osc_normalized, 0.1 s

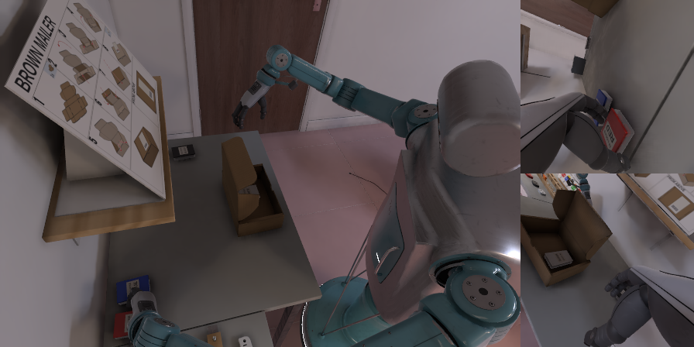R 588 -341 163, -4 -4 -100, 70 71 -5, 74, tips 15 3 124, 21 92 125, 4 92 125. L 720 313 19, 44 19 -88, -40 92 0, 71, tips 15 -4 124, 21 -89 125, 4 -90 125. Base. Camera 446 498 822, 7 -67 -73, -98 -20 9

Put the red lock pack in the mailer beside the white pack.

[0.000, 0.000, 0.000, 0.000, 0.000, 0.000, -0.55, 0.000, 0.000, 0.000, 0.000, 0.000, 0.000, 0.000, 0.000, 0.000, 0.000, 0.000, 0.000, 0.000, 0.000, 0.000, -0.33, 0.001, -0.021, 0.000, 0.000, 0.019, 0.000, 0.000, 0.015, 0.000, 0.000, 0.000, 0.000]
